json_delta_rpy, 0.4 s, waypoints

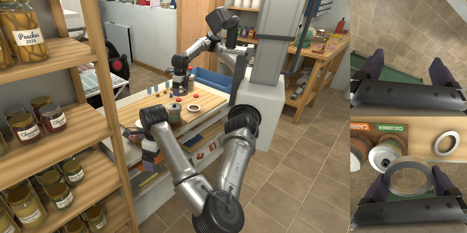R 420 -101 211, -5 2 -100, -17 -99 -1, 87. L 299 449 223, 0 0 -100, 0 -100 0, 94. Base. Camera 33 917 756, 32 -77 -56, -92 -38 0

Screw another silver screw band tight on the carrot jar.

{"right": {"position": {"x": 46.4, "y": 132.4, "z": -1.2}, "rotation": {"roll": -0.8, "pitch": -2.0, "yaw": 26.1}, "grip": 0.80}, "left": {"position": {"x": -0.1, "y": 0.1, "z": 0.3}, "rotation": {"roll": -0.1, "pitch": -0.1, "yaw": 0.0}}, "base": {"forward": 0.0, "left": 0.1, "turn_left": 0.0}}
